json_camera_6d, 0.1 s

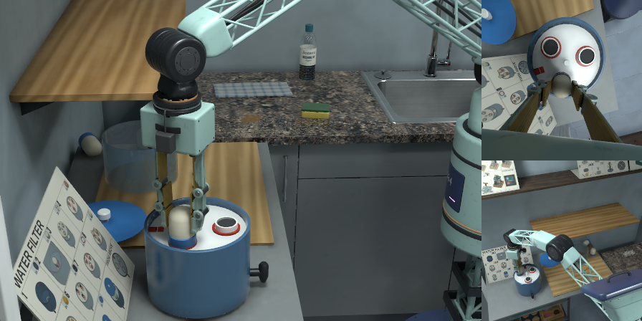R -118 113 1432, 0 89 45, 92 18 -35, 51. Camera 946, 0 -90 -45
{"arm": {"position": [-0.118, 0.113, 1.432], "rotation": [0.391, -0.410, 0.824, 0.920, 0.177, -0.349], "gripper": 0.051}}

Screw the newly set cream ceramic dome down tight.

{"arm": {"position": [-0.118, 0.113, 1.433], "rotation": [0.447, -0.398, 0.801, 0.895, 0.201, -0.399], "gripper": 0.039}}
